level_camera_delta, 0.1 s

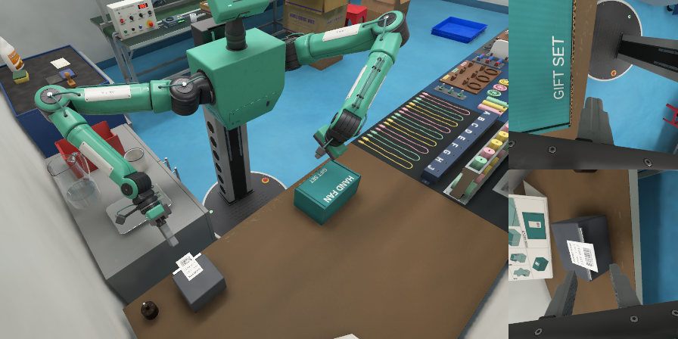R -297 813 485, 49 66 -56, -44 75 50, 42. L 201 764 801, -25 91 32, -56 -41 72, 0. Base. Camera 931, -4 72 69, 100 5 0

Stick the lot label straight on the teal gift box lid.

R505510495 L500499500500500500501 B500500500
